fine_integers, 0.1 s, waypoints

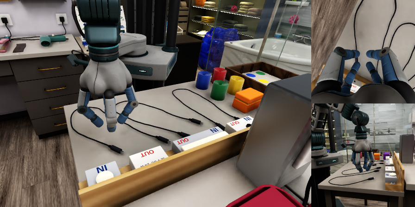R 562 137 68, 0 0 -100, -54 84 0, 33, tips 0 -26 157, 26 0 157, 0 26 157, -26 0 158. Base. Camera 908 334 360, -83 -20 -53, -26 96 5
56156,13663,6849,-8756,30131,11,3331,0,-2629,15725,2554,0,15738,0,2602,15735,-2590,0,15754,0,0,0

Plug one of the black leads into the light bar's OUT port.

54773,16142,7017,-8807,30131,14,3364,0,-2536,15722,2571,0,15734,0,2635,15733,-2628,0,15752,96,0,7
